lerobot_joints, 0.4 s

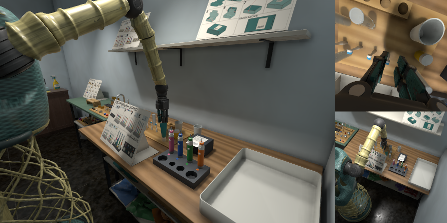R joints 118 6 4 95 -16 -24 16, 771 -241 919, 0 0 -100, -8 -100 0, 26. Torso joints 813. Base. Camera 7 -945 1335, 72 62 -32, 65 -76 -2
{"j1.pos": 118.3, "j2.pos": 6.2, "j3.pos": 4.1, "j4.pos": 94.8, "j5.pos": -16.2, "j6.pos": -24.3, "j7.pos": 16.1, "grip.pos": 23, "t1.pos": 812.5, "forward.pos": 0.0, "left.pos": 0.0, "turn_left.pos": 0.0}

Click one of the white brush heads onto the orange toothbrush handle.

{"j1.pos": 117.1, "j2.pos": 5.8, "j3.pos": 4.3, "j4.pos": 93.7, "j5.pos": -16.0, "j6.pos": -23.8, "j7.pos": 16.3, "grip.pos": 23, "t1.pos": 812.6, "forward.pos": 0.0, "left.pos": 0.0, "turn_left.pos": 0.0}
